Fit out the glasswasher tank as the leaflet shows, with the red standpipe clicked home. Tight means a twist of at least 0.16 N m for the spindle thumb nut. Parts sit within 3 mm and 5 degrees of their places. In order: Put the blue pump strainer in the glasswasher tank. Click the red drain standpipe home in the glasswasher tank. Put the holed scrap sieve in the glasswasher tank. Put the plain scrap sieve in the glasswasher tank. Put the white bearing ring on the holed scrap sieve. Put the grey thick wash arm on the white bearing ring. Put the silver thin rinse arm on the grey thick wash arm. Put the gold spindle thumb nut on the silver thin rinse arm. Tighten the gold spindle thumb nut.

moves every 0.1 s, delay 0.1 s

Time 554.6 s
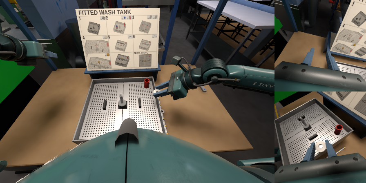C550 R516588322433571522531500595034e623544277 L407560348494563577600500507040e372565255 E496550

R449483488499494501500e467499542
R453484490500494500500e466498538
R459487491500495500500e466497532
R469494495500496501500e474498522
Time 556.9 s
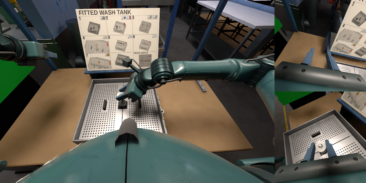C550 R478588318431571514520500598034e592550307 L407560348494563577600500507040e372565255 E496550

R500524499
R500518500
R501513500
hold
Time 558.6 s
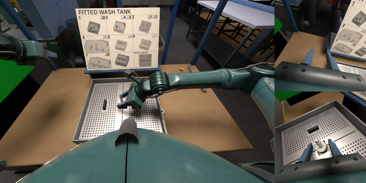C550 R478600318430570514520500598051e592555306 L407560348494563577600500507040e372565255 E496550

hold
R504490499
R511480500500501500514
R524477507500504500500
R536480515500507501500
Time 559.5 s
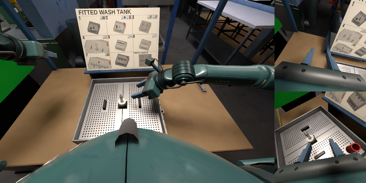C550 R498590326431568525534500594063e609548295 L407560348494563577600500507040e372565255 E496550

R548503526501514502500
R548505527501515501500
R548508527500516501500
R548509526500516501500
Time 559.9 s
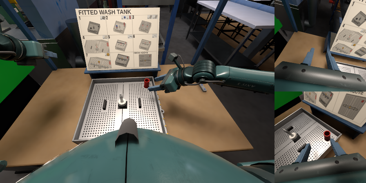C550 R519591338436566540553500585066e621547281 L407560348494563577600500507040e372565255 E496550

R548511526501516500500e511495480
R547512526501517500500
R548512526500517500500
R548513525500517500500
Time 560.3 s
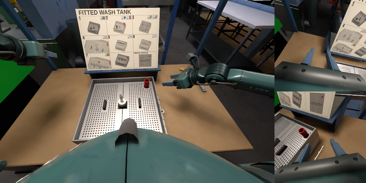C550 R540596350448565555573500569066e626546271 L407560348494563577600500507040e372565255 E496550

R548513525501517500500
R548512525501517500500
R549512525500517500500
R549512525500517500500
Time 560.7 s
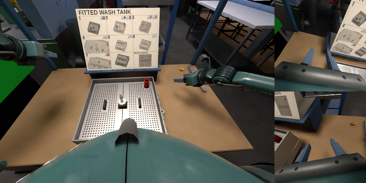C550 R559601359461564566586500551066e627547267 L407560348494563577600500507040e372565255 E496550

R548513525500517500500
R547514525501517500500e497503507
R547514525501518499500
R547514525501518499500
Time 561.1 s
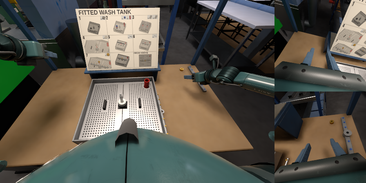C550 R583607372481564574597501524066e627548268 L407560348494563577600500507040e372565255 E496550

R547516524500517500500
R545517524500516500500
R536520524500513500500
R524522522500509500500
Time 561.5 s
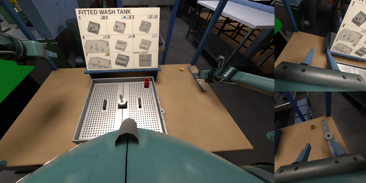C550 R603614383501564577600500498066e624552273 L407560348494563577600500507040e372565255 E496550

R513520517500505499500
R506515512
R502508506
hold
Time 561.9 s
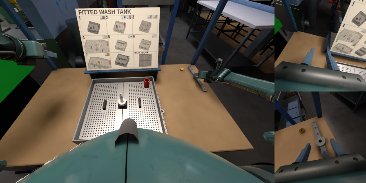C550 R610622390508564577599500489066e619557280 L407560348494563577600500507040e372565255 E496550

hold
hold
hold
R499506505501501500500
R499513510
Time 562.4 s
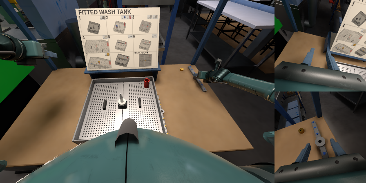C550 R610623391508564577599500489066e618558281 L407560348494563577600500507040e372565255 E496550

R500515511
R501514510
R500513508e489505512
R500511506
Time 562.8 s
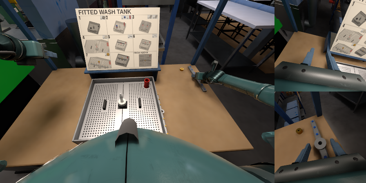C550 R610629396509563577599500489066e613562285 L407560348494563577600500507040e372565255 E496550

R501505503
R500502500
hold
R500500500500500500462
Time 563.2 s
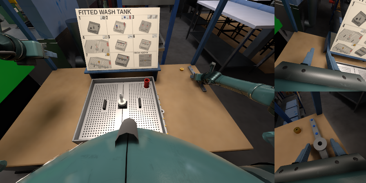C550 R610632397509563577599500489066e611563288 L407560348494563577600500507040e372565255 E496550

hold
hold
hold
hold
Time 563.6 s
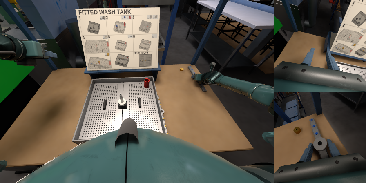C550 R610632397509563577599500489043e611563288 L407560348494563577600500507040e372565255 E496550

hold
hold
hold
R499487499
R496474497500498500500
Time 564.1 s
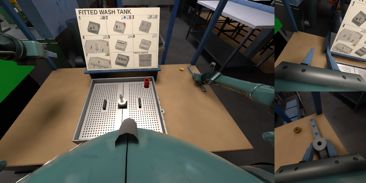C550 R610632397509563577599500489039e611563288 L407560348494563577600500507040e372565255 E496550

R486464490500493501500
R476461481500488500500
R470459476500485500500
R467460474500483500500e519474477
